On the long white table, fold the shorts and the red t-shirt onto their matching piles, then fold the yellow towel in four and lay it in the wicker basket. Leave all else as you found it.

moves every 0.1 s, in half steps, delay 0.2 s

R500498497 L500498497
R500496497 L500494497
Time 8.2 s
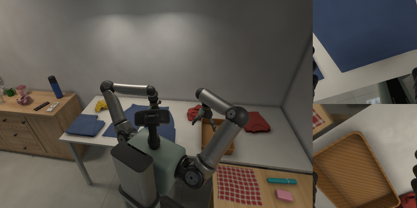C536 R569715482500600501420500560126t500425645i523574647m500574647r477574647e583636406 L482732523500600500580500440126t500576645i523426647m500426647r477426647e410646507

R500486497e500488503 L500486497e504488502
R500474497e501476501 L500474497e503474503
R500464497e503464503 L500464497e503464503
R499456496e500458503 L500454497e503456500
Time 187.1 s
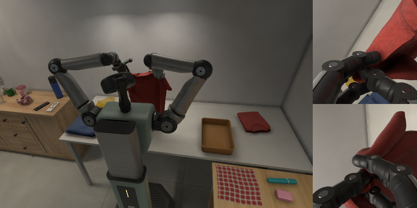C536 R499642539514575565484567427000t500499642i523494641m500515649r477493642e551598455 L435642553514574565532559426000t500501642i523511641m500486650r477507641e353597490

hold
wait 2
R497506484 L497506484499498499500
R493516468497500500500 L493518468496498498500
R490528453493500501500 L490530453493496498500
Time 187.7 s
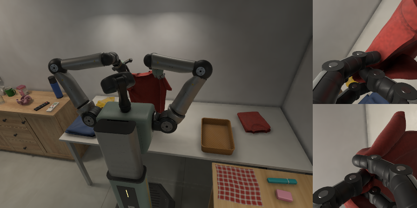C536 R498643538514575565484567427000t500499642i523494641m500515649r477493642e551598454 L435643552514575565533558426000t500501642i523511641m500486650r477507641e353597490

R488538441491500502500 L488538441492494497500
R488544438491500502500 L487544440489494496500
R488548441489500502500 L488548441486496499500
R488552444483500505500 L488552444483498502500
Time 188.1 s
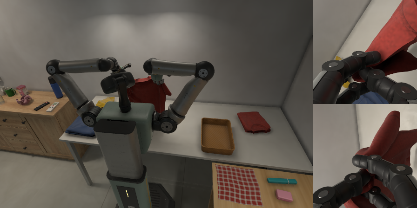C536 R496651527513578561484562424000t500499642i523494641m500515649r477493642e553599452 L433651540513578561537553424000t500501642i523511641m500486650r477507641e349598488

R490554450478500506500 L490554450480498504500
R495558473480500504500 L495558473480500504500
R499562499481500503500 L501562499481500503500
R504564523484500503500 L506564524484500503500
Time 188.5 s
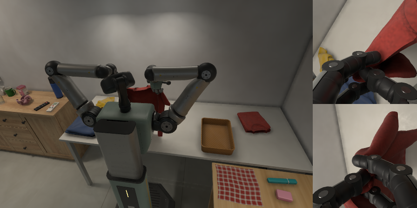C536 R494663517510586550482552416000t500499642i523494641m500515649r477493642e556601454 L431663530510586550537544418000t500501642i523511641m500486650r477507641e348600491

R508564539487498503500 L509564540486500502500
R510564542489500502500 L509564543489500502500
R509560540491500502500e502516551 L509560540493500501500
R509558540494500502500e501518547 L509556540496500501500
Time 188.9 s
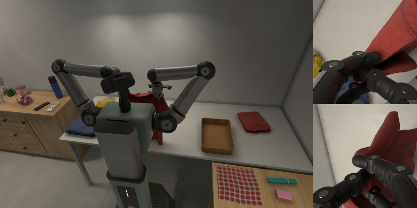C536 R496678524509591541481541411000t500499642i523494641m500515649r477493642e558605467 L432678538508591540536535414000t500501642i523511641m500486650r477507641e352603504

R510556542496500501500 L509556543496500501500
R510556545496500501500 L510556547494500500500e520522547
R510556547496500501500 L510556550494500500500e521522545
R511554549496500501500 L510554550496500501500e523524547
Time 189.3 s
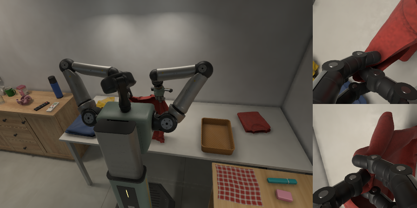C536 R498691534508593536480537409000t500499642i523494641m500515649r477493642e558609478 L435691548508593536536531412000t500501642i523511641m500486650r477507641e357607515

R510554547496500501500 L508554549496502501500e524526545
R510552547496500501500 L510554547496500501500
R510552547 L510552547497500500500
R510552547499498501500 L510552550497500500500
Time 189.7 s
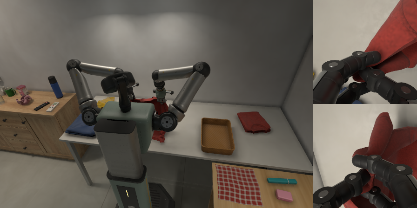C536 R500703546507595532480533408000t500499642i523494641m500515649r477493642e557615489 L437703559506595532535528411000t500501642i523511641m500486650r477507641e362613524

R510552547496498501500 L510552550497500500500
R511552549e489528539 L510550550497500500500
R510550550499500501500 L510550550497500500500
R510546547499500501500 L510546547497500500500
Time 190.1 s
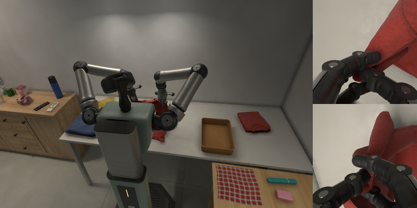C536 R502716557506595529481530407000t500499642i523494641m500515649r477493642e556622498 L439716571506596529535525410000t500501642i523511641m500486650r477507641e367620533

R509542543499500501500 L509542543
R508534536499500501500 L508532536500500500500
R506524524 L504522526500500500500
R502510511500500500500 L502510511500500500500
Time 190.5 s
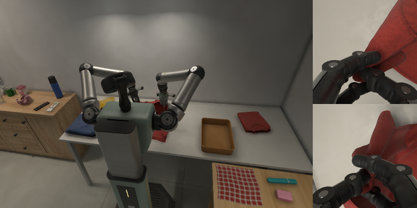C536 R504725567505596527480527406000t500499642i523494641m500515649r477493642e554628505 L441725580506596527535523409000t500501642i523511641m500486650r477507641e372626539

hold
hold
hold
hold
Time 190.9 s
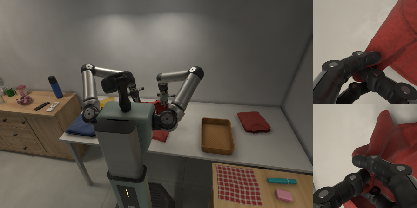C536 R505727569505596527480527406000t500499642i523494641m500515649r477493642e554629506 L442727582506596527535523409000t500501642i523511641m500486650r477507641e373627540

hold
L499500499
R501498499 L499500499
hold
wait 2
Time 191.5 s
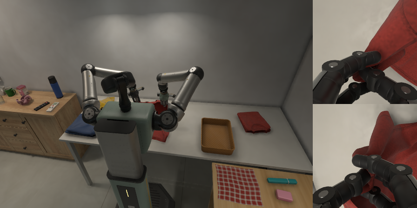C536 R505727569505596527480527406000t500499642i523494641m500515649r477493642e554629506 L442727582506596527535523409000t500501642i523511641m500486650r477507641e373627540

hold
R499498499
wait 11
R502510509 L501508510
R506522522 L503520521
R509534535 L505534536499500501500
R511542543497500500500 L506542546e529526520
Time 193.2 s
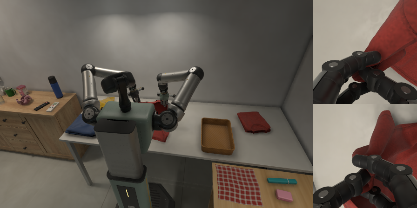C536 R505728570505596527480527406000t500499642i523494641m500515649r477493642e553631507 L442728584506596527535523409000t500501642i523511641m500486650r477507641e374629541

R514544546 L508546549497500500500
R511542546e478528530 L508544549
R511544546500500500500 L508542549
R510544547499500501500 L508542549500500500500
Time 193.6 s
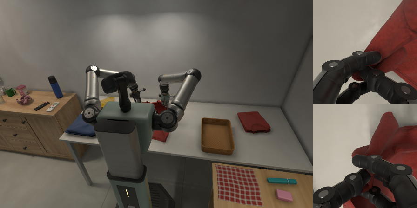C536 R508738580505597525480526405000t500499642i523494641m500515649r477493642e550637514 L444738594505597525535521409000t500501642i523511641m500486650r477507641e380636546

R511544549499500501500 L508542549
R510542550499500501500 L510544550497500500500
R510542550e472550532 L510544550497500500500
R510542550499500501500e471558531 L510542550499500501500e552542513
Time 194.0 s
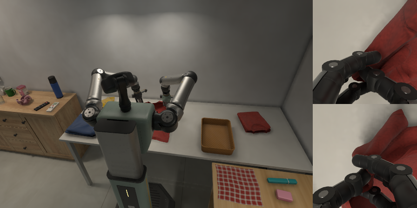C536 R511748592505597523480524405000t500499642i523494641m500515649r477493642e545645520 L446748605505597523535520409000t500501642i523511641m500486650r477507641e388644550

R510540550e467560532 L510540550499500501500e559536507
R510538550500500500500e464564529 L511538549e565536504
R510536547499500499500 L510536547500500500500e561542502
R510534542 L509534543500500500500e558552502
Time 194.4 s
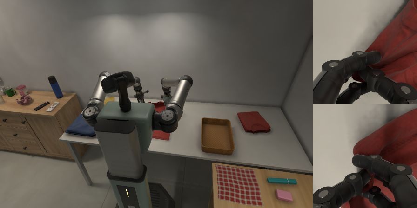C536 R513757603504598521480522404000t500499642i523494641m500515649r477493642e538658527 L448758617504598521535518408000t500501642i523511641m500486650r477507641e400652552

R506524534 L505524533e545544500
R504516523500500500500 L504516523e534540499
R502506511e478528509 L502506511e521528500
Le513514499
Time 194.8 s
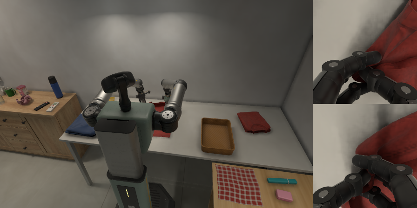C536 R515765612504598520480520404000t500499642i523494641m500515649r477493642e530665530 L450765626504598520535517408000t500501642i523511641m500486650r477507641e409660552

hold
hold
hold
hold
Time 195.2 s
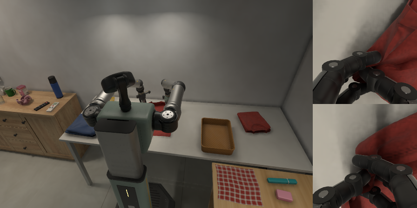C536 R515765614504598520480520404000t500499642i523494641m500515649r477493642e530667531 L450765627504598520535518408000t500501642i523511641m500486650r477507641e410660552

L497498497
hold
L497498497
hold
hold
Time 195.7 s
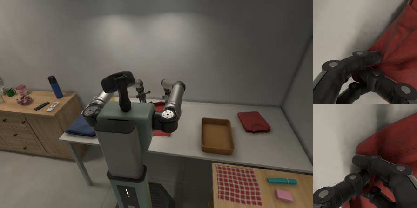C536 R515765614504598520480520404000t500499642i523494641m500515649r477493642e530667531 L450765627504598521535518408000t500501642i523511641m500486650r477507641e410660552

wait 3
Rt500513491i500501500m500481492r500500499 Lt500486491i500498501m500521491r500499501
Rt500501497i500511503m500491495r500511502 Lt500499497i500487504m500510494r500488503
Rt500483502i500520504m500504497r500522504 Lt500517502i500475505m500495497r500481504
Rt500474503i500524504m500510498r500526504 Lt500525503i500471504m500489497r500477504
Rt500473504i500520503m500512499r500521503 Lt500527503i500479502m500487498
Rt500484502i500516502m500508500r500515501 Lt500516501i500484501m500491499r500484501
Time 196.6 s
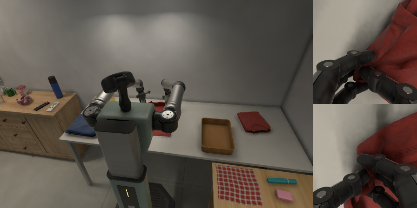C536 R515765614504598520480520404006t500492642i523506644m500516647r477507645e530667531 L450765627504598521535518408005t500508643i523495645m500485647r477494644e410660552

Rt500493500m500503500 Lt500507500m500496500
Rt500499500r500504500
hold
hold
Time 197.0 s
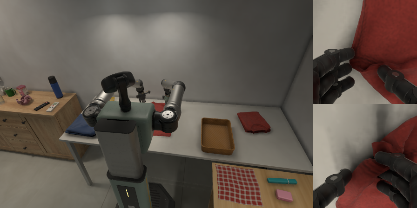C536 R515765614504598520480520404035t500473645i523524646m500526646r477525646e530667531 L450765627504598521535518408035t500527645i523475646m500474646r477476646e410660552

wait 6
Ri500502500
hold
hold
hold
hold
hold
R499498496
hold
Ri500500501
hold
hold
R503494503504500499500 L498492507501494499500
R508486512507502499500i500500499 L498484515506486495500
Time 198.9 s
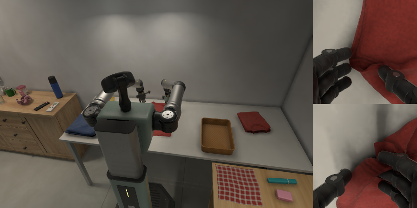C536 R515765613504598520480520404035t500473645i523526647m500526646r477525647e530667531 L450765627504598521535518408036t500527645i523474646m500474646r477475646e410660552

R512468519511508501500 L497468521509478492500
R516452521513516502500 L491452524510474491500
R514450509507524505500 L489450515506474492500
R512458495501530507500 L487458501498476494500
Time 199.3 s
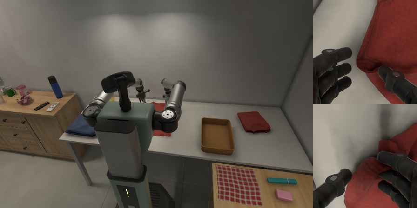C536 R517761617505596526476526407035t500473645i523526646m500526646r477525647e532664530 L450761631505596526546520414036t500527645i523474646m500474646r477475646e407658552

R508466488498534510500 L486466491493478495500
R507470483497534508500 L485470489493478495500
R507472481497534508500 L484474485493478495500
R507474478495534510500 L484474482493478495500
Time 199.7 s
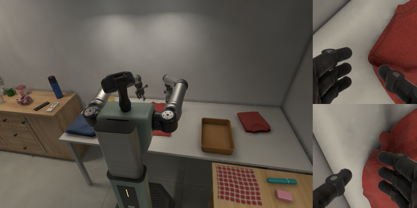C536 R520752617505597525453525415035t500473645i523526646m500526646r477525647e534661529 L447752632505597526562517423036t500527645i523474646m500474646r477475646e404654552

R509478476495534510500 L483478481493478495500
R506482476497534508500 L486482481492478497500
R506486476497534508500 L486486481493480498500
R509488476495534507500 L486488481493482498500
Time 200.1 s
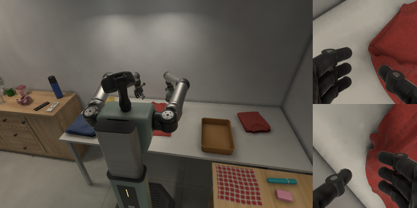C536 R521747613505598521431519430035t500473645i523526646m500526646r477525647e538660527 L444747629505598521575511434036t500527645i523474646m500474646r477475646e401651551

R507490475493534504500 L484488479492484499500
R506490473493534504500 L484490479492484499500
R505490472494534505500e497492500 L484490479492482499500
R506490471494534505500e500486497 L484490476492482499500
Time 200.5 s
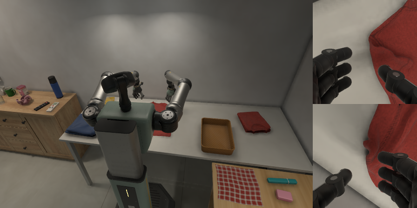C536 R523745608505599516415513449035t500473645i523526646m500526646r477525647e540660526 L441745625503599516583507445036t500527645i523474646m500474646r477475646e398649551

R505490469494534505500e499486499 L486490472492484499500
R506490468494534505500e502486496 L483490472492482499500e493506504
R508492466493534504500e504488496 L482492471493482501500e487512503
R508492466493534504500e505484493 L483494469492482499500
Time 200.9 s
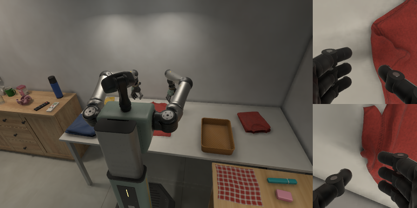C536 R524743602504599510404507473035t500473645i523526646m500526646r477525647e542655524 L438743620501599511590503456036t500527645i523474646m500474646r477475646e395648551

R505494463494534505500e507484493 L485496468492484499500
R505494463494534505500e512492492 L483494469492484499500
R505494463494532505500e515498492 L485494468493484501500
R505496466496530504500e512494492 L486496469493484501500
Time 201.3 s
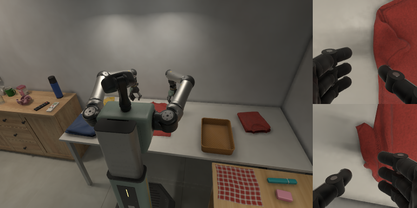C536 R526742595503600505400503498035t500473645i523526646m500526646r477525647e546652522 L434742614501600505595501468036t500527645i523474646m500474646r477475646e390647551

R505498472496524504500e507492493 L489498475494488500500
R503498479497516503500e503496497 L490500482496492498500
R501498489499508501500 L495498491497496500500
hold
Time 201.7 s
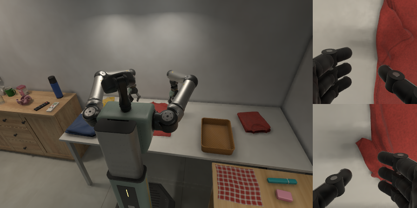C536 R527742588500600501402500519035t500473645i523526646m500526646r477525647e549650519 L432742608500600501598500478036t500527645i523474646m500474646r477475646e386647551

hold
L499500496
hold
R495498494 L500498497
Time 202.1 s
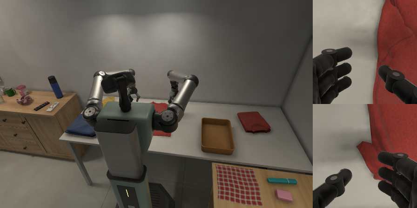C536 R527742588500600500402500521035t500473645i523526646m500526646r477525647e550650519 L431742608500600500598500479036t500527645i523474646m500474646r477475646e386647551

R482498486 L503498497500496500500
R466498477 L506500498500494500500
R444498464 L510502499500492500500
R428500452e490482501 L514502501500488500500
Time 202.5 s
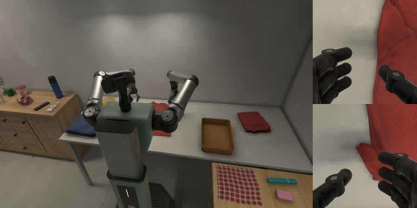C536 R524742586500600500402500521035t500473645i523526646m500526646r477525647e550650518 L432742608500600500598500481036t500527645i523474646m500474646r477475646e387647551

R422500448e484480503 L516504500500488500500
R421500447e483490507 L516504500501488499500
R421504450 L517504501501488499500
R422504451 L517504501500488500500
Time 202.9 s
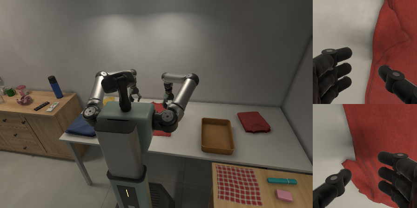C536 R509742576500600501402500521035t500473645i523526646m500526646r477525647e549646518 L435743608500600499599500489036t500527645i523474646m500474646r477475646e390649552

R422504451 L518506500500488500500
R422504451 L518506500500486500500
R424504453 L516506500500486500500
R422506454e459504520 L516506500500488500500
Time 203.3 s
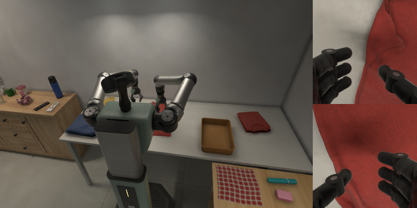C536 R492743566500600501402500521035t500473645i523526646m500526646r477525647e544647521 L439744609500600500600500499036t500527645i523474646m500474646r477475646e394651552

R422506454e452502521 L518508500500486500500
R422508454e445494519 L518508500500484500500
R423512456e438488517 L518508500500482500500
R423514456e438498517 L520510498500482500500
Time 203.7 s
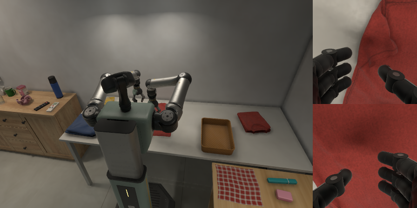C536 R475745556500600500402500521035t500473645i523526646m500526646r477525647e534646525 L443746609500600499600500510036t500527645i523474646m500474646r477475646e399654552

R423516456e439512519 L518510500501484499500
R421520455 L518510500503484500500
R422522457 L518512500501482501500
R423524458 L520514498500484500500
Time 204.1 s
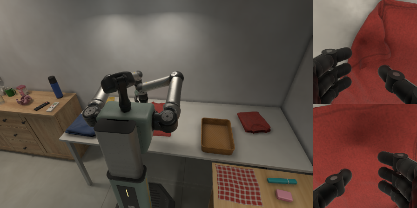C536 R457749547500600500402500521035t500473645i523526646m500526646r477525647e520647529 L448749610501600500597499522036t500527645i523474646m500474646r477475646e403657552

R429524462 L520512498500484500500
R433522463 L517510498500486500500
R445518471 L514508498500488500500
R462512478 L510504499500492500500
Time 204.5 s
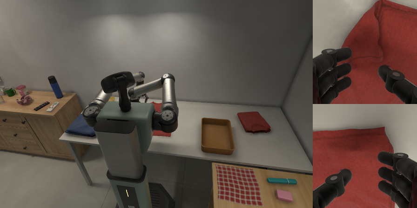C536 R441754538500600500402500521035t500473645i523526646m500526646r477525647e506653532 L452752610500600500594500535036t500527645i523474646m500474646r477475646e409661552

R481506487 L506502498500496500500
hold
hold
hold
